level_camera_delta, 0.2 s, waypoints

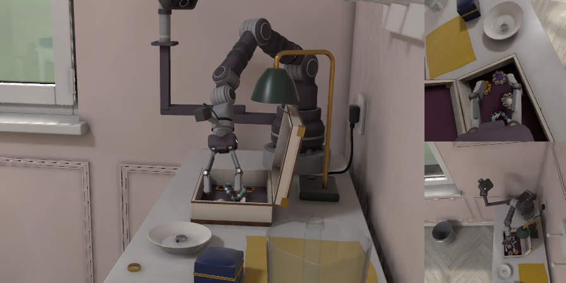R 25 344 1023, 0 82 -58, -97 14 19, 46. Camera 405, 0 24 97, 100 -1 0

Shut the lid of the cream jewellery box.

R518456540505494499500
